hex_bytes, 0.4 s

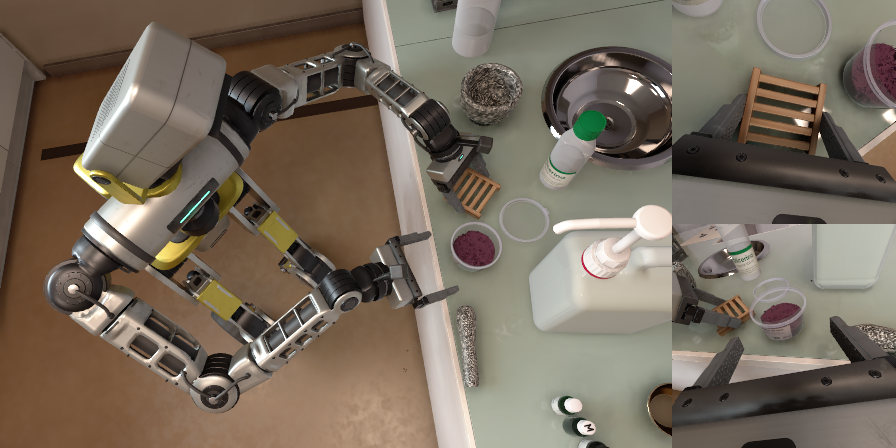R 90 898 270, 86 39 34, 36 0 -93, 109. L 179 949 447, 45 83 -34, -60 0 -80, 89. Camera 968, -11 92 37, 99 12 0

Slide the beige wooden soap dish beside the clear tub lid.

80080080080080080002C7F280E8167FB80280900A
